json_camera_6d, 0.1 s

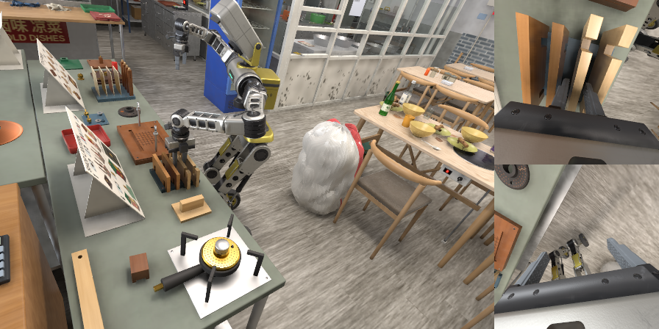R -379 -574 1609, -16 80 57, 13 -56 82, 110. L -287 -9 1192, -16 80 58, 82 -21 53, 28. Base. Camera 1603, 16 -80 -58
{"right": {"position": [-0.379, -0.574, 1.609], "rotation": [-0.977, -0.210, 0.015, 0.133, -0.558, 0.819], "gripper": 0.110}, "left": {"position": [-0.287, -0.009, 1.192], "rotation": [-0.544, -0.563, 0.622, 0.823, -0.213, 0.527], "gripper": 0.028}, "base": [0.000, 0.000, 0.000]}

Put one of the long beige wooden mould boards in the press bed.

{"right": {"position": [-0.379, -0.574, 1.609], "rotation": [-0.978, -0.210, 0.015, 0.133, -0.558, 0.819], "gripper": 0.110}, "left": {"position": [-0.287, -0.009, 1.192], "rotation": [-0.544, -0.563, 0.622, 0.822, -0.212, 0.528], "gripper": 0.000}, "base": [0.000, 0.000, 0.000]}
